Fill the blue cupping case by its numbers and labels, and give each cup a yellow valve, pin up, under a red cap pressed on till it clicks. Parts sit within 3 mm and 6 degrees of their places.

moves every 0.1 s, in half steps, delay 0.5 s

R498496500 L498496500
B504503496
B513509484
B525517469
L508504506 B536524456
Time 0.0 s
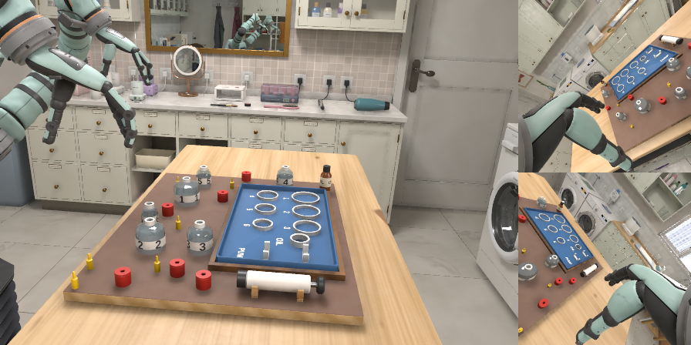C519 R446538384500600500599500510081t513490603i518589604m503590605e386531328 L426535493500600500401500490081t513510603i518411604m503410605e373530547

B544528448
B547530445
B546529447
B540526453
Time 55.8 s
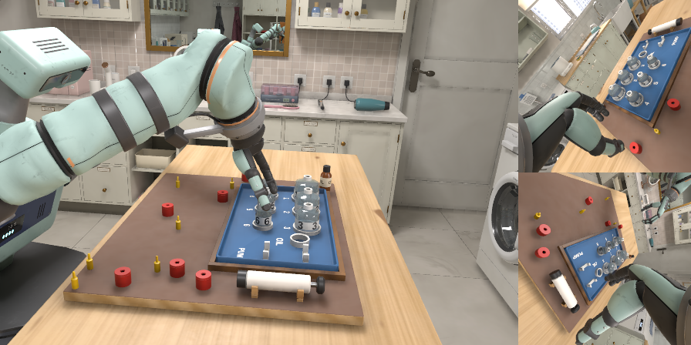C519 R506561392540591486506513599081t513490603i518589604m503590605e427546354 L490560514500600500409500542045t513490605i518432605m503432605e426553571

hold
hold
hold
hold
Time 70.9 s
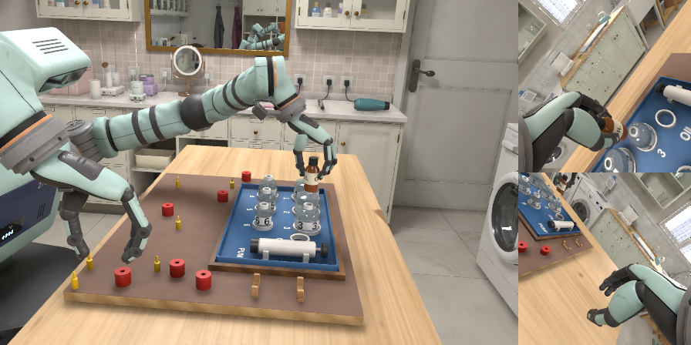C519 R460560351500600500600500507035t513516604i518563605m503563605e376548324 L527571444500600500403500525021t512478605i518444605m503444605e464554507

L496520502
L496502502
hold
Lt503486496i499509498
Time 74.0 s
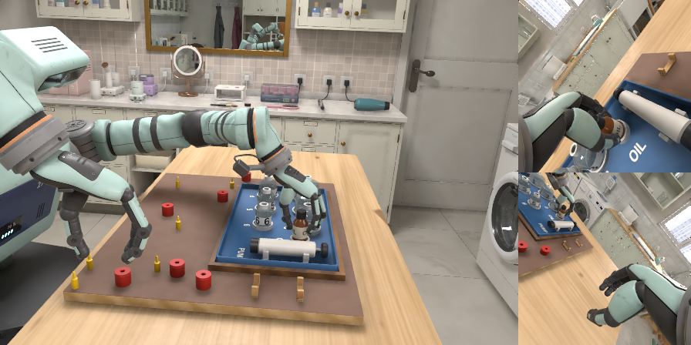C519 R460560351500600500600500507035t513516604i518563605m503563605e376548324 L522590432502600500404502527027t513480605i518441606m503441605e466562504

L424468521500504500500
L406494527500504500500
L396514530500504502500
L394524530500504504500
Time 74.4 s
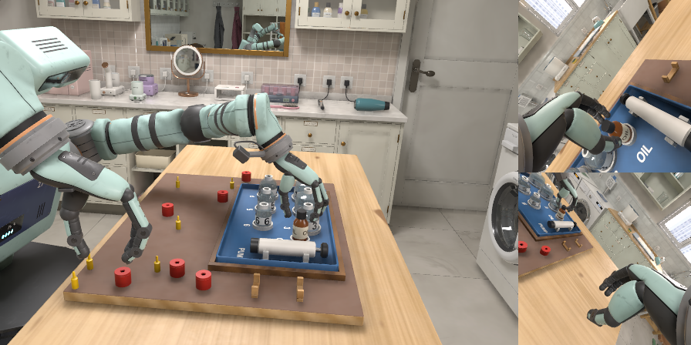C519 R460560351500600500600500507035t513516604i518563605m503563605e376548324 L521580432502600500404502528034t513484604i518437606m503438605e464556503

L394528530500506504500
L394530528500506504500
L396532528500504504500
L398532528500504504500
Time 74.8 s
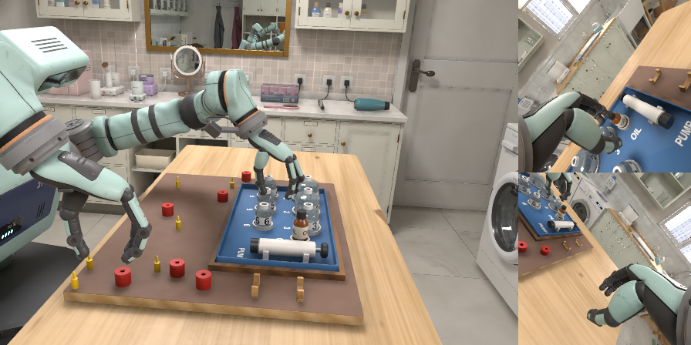C519 R460560351500600500600500507035t513516604i518563605m503563605e376548324 L508575435503600500405503530035t513484604i518437606m503437605e463553512

L404532527502504504500
L428528521502504504500
L453522514
L476512506
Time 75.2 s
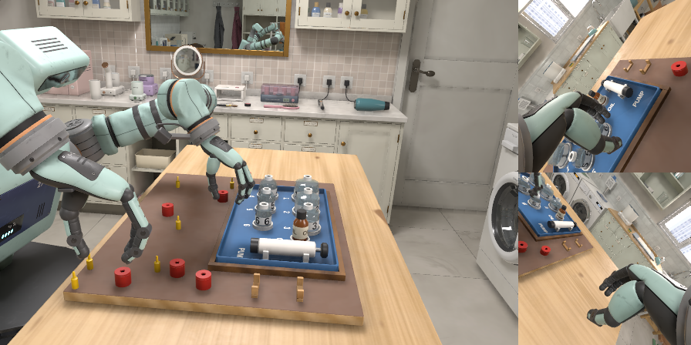C519 R460560351500600500600500507035t513516604i518563605m503563605e376548324 L482582442502600499406503534035t513485604i518437606m503437605e460550526

hold
hold
hold
hold
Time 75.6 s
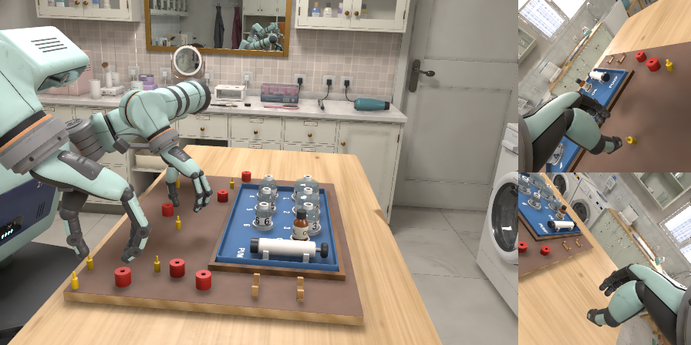C519 R460560351500600500600500507035t513516604i518563605m503563605e376548324 L465589447501600500407501537035t513485604i518437606m503437605e458547529

hold
hold
L496498500
hold
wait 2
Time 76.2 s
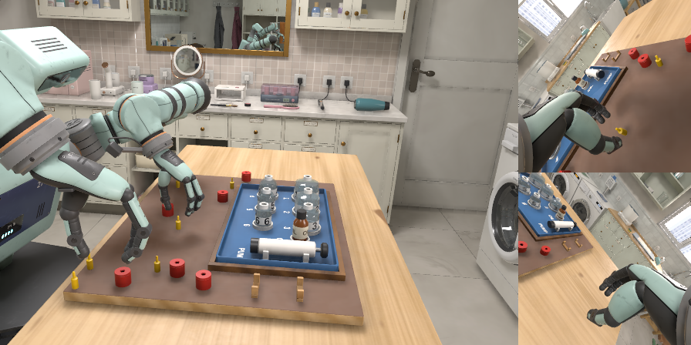C519 R460560351500600500600500507035t513516604i518563605m503563605e376548324 L463590447500600500407500537035t513485604i518437606m503437605e458547529

L498516502t500495500i499506500m500505500
L498534504
L498530504t500495500i500507500m500505500
L498516502t500496500i500507500m500505500
L498506502t500496500i500507500m500505500
Lt500496500i500507500m500505500
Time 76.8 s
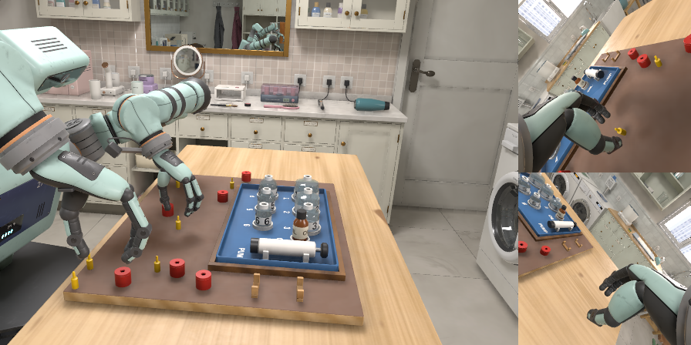C519 R460560351500600500600500507035t513516604i518563605m503563605e376548324 L463590447500600500407500537035t513485604i518437606m503437605e458547528

Lt500496500i500507499m500505500
Lt500496500i500507499m500505500
Lt500495500i500506500m500505500
Lt500495500i500505500m500505500
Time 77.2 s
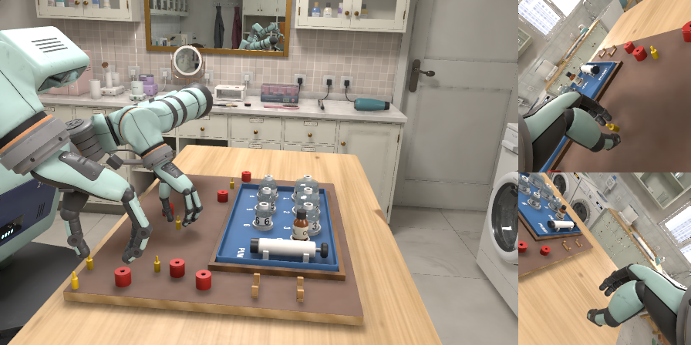C519 R461560351500600500600500507035t513516604i518563605m503563605e376548324 L463597447500600500407500537021t513479605i518446606m503444605e460551528

Lt500500499i500500499m500505500
Lt500501500m500505500
Lt500496499i500503499m500500499
L498494502t501491498i500506499m500500499
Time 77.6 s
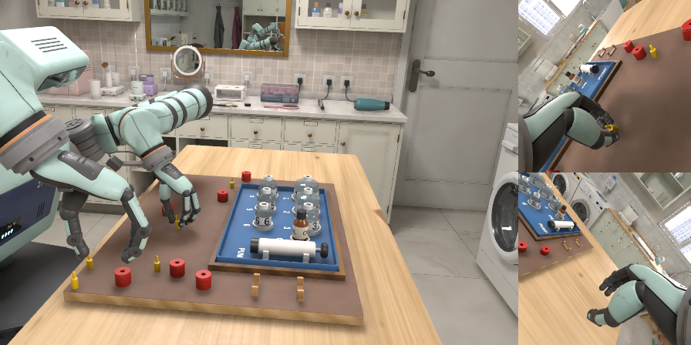C519 R460560351500600500600500507035t513516604i518563605m503563605e376548324 L463597447500600500407500537010t513474605i518454605m503450605e460551528

L500482502t501488497i499509498m500501499
L509470505i499510497
L535460513
L564456520498500498500t503491498i499510496
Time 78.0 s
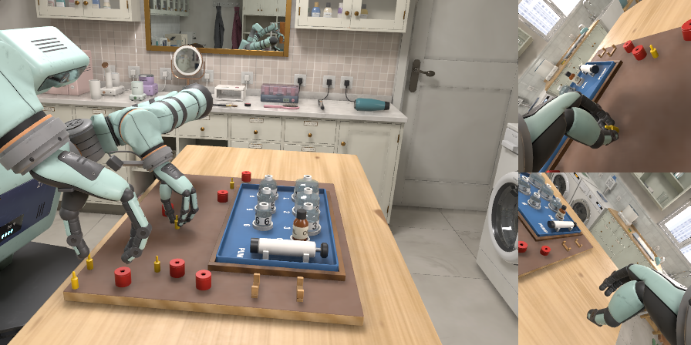C519 R460560351500600500600500507035t513516604i518563605m503563605e376548324 L463597447500600500407500537007t512474605i518454605m503456605e460551528

L583460526
L591468530500500496500
L593472531
L593474531498500496500
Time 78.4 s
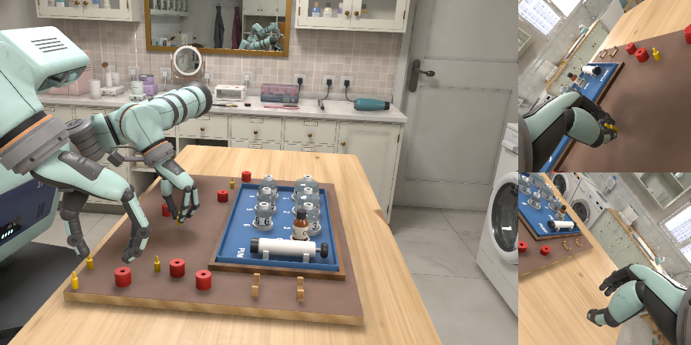C519 R460560351500600500600500507035t513516604i518563605m503563605e376548324 L465593447500600500407500537002t511471604i518455606m503456604e459549530

L595476529498500496500
L595476529t505491497
L595476529500500496500
L595478529499500494500
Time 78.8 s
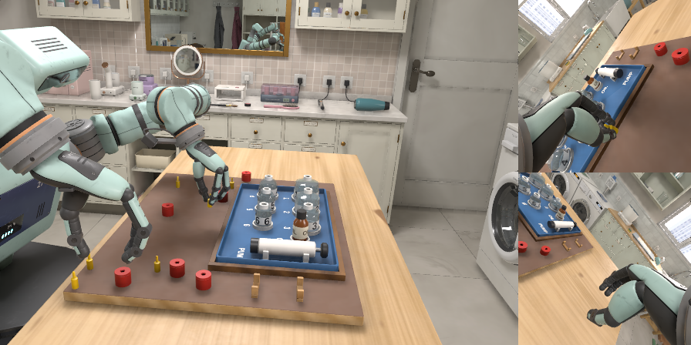C519 R460560352500600500600500507035t513516604i518563605m503563605e376548324 L481586452501600500407501537002t511470604i519456606m503456604e458552535

L593480529
L585482526498500496500
L564490520
L541498512
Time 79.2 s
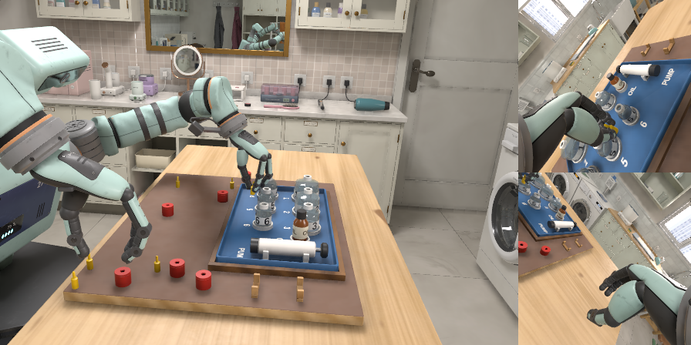C519 R460560352500600500600500507035t513516604i518563605m503563605e376548324 L505580459502600499407503537002t511470604i519455606m503456604e459557536

L516500504500500496500
L502498502t506493498
Lt504496499i498507498m500499500
Lt504497499i498506498
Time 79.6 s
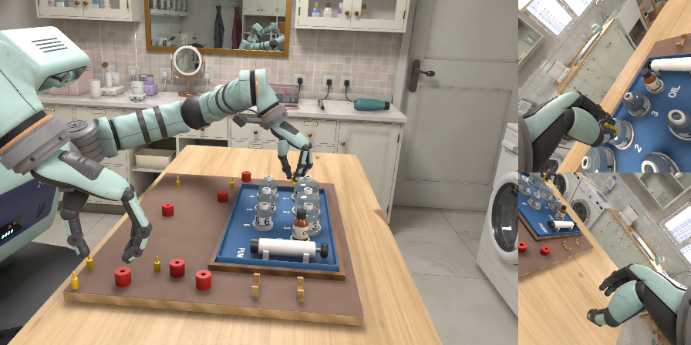C519 R460560352500600500600500507035t513516604i518563605m503563605e376548324 L525576465504600498407504537002t511470604i519455606m503456604e461560532

hold
L500504500
L502512500t502493498i500504498
L500514502
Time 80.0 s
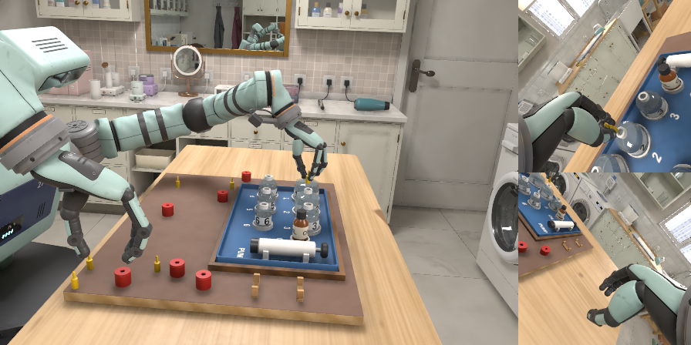C519 R460560352500600500600500507035t513516604i518563605m503563605e376548324 L529577466505600498407506537002t512471604i519455606m503456604e462560531

L498512502
L498510502
L496510502
hold
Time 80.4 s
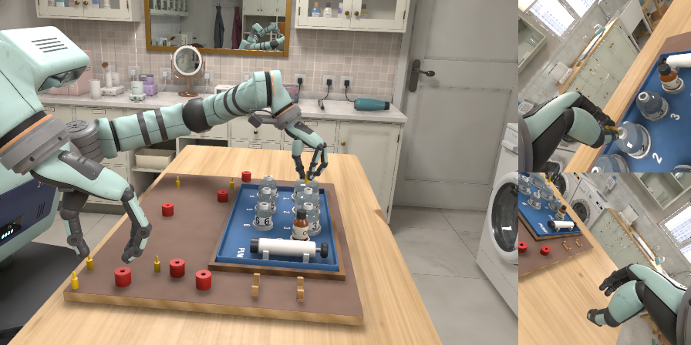C519 R460560351500600500600500507035t513516604i518563605m503563605e376548324 L530578466506600498407506537005t513474605i517457605m503455604e462561531

hold
hold
L498498500t500496499i500501500
L498500500t500499500i500499500
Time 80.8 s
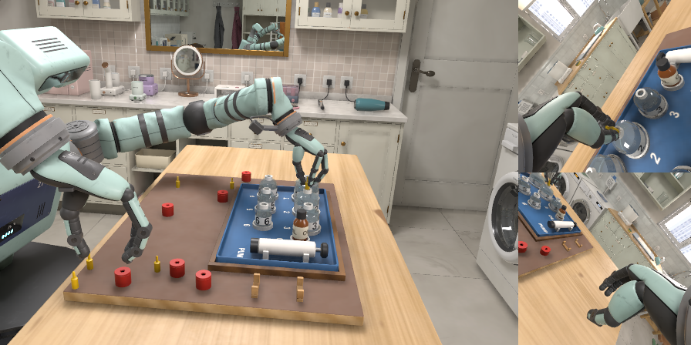C519 R460560352500600500600500507035t513516604i518563605m503563605e376548324 L530581466506600498407506537005t513474605i518458605m503455604e462563532

Lt500501500m500499500
Lt501502500i500499500m500498500
L498494502t501502500i500497501m500497500
L498488502t501502500i500495501m500496500
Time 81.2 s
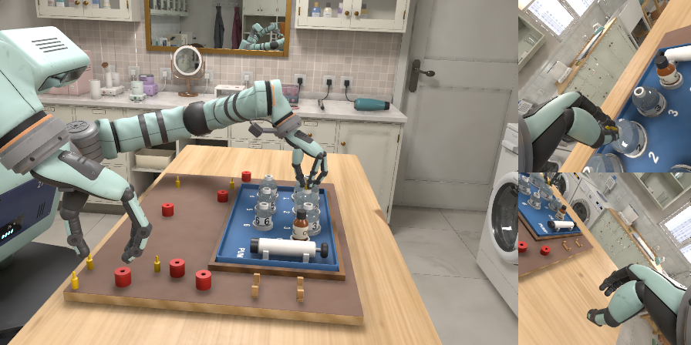C519 R460560352500600500600500507035t513516604i518563605m503563605e376548324 L530582466506600498407506537005t513474605i518457606m503455604e462563532

L496478502500498500500t500506499i500485500m500492500
L494466505500496500500t500504499i500485500m500492501
L483456514500486500500t499501500
L468454527500474502500t500497500i500497499
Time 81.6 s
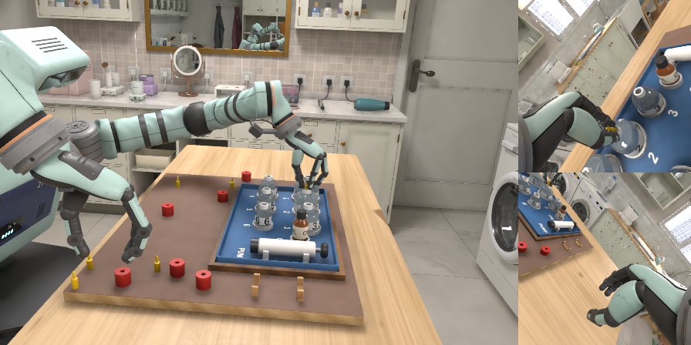C519 R460560351500600500600500507035t513516604i518563605m503563605e376548324 L530582466506600498407506537009t513477605i518457606m503454604e462563532

L452470543500468502500t500496500
L441490554500466502500t500497500
L437504558500464502500
L437512556500464504500
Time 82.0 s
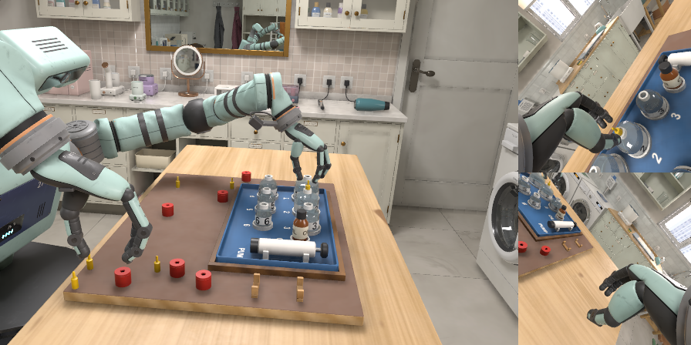C519 R461560351500600500600500507035t513516604i518563605m503563605e376548324 L529576467505600498406506532024t513481604i518443606m503446605e461559531

L439518554500464504500
L439520554500464504500
L439518556500464504500
L437520556500464504500
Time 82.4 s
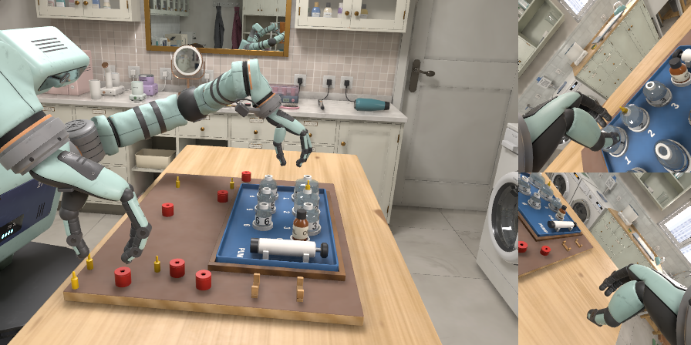C519 R460560352500600500600500507035t513516604i518563605m503563605e376548324 L517573478505600499400505507020t513477605i518444605m503445605e455554542

L439524554500462504500
L441526552500462504500
L444532549500464504500
L450536545500468504500
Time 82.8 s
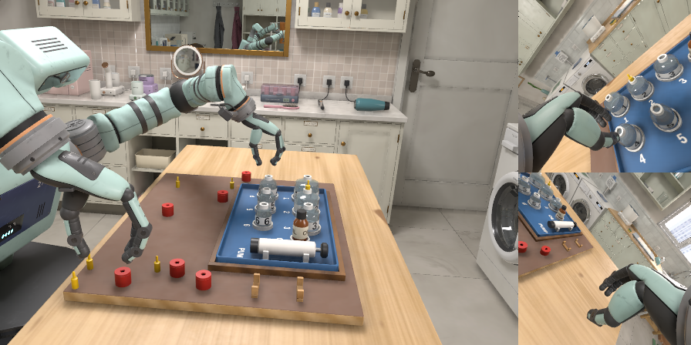C519 R460560352500600500600500507035t513516604i518563605m503563605e376548324 L505577488504600500401504483020t513477605i518444605m503445605e450551549

L465534531500476504500
L481526516500484504500
L493514507500490502500
hold
